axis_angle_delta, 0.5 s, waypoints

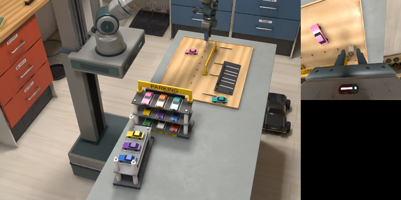R 496 370 889, 0 0 -100, 16 99 0, 35. Base. Camera 801 -1412 2041, -26 69 -67, 95 32 -4

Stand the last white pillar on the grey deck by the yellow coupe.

position: 0.1 0.0 -1.8; rotation: -0.86 0.16 0.48 0.2
base: 0.0 0.0 0.0
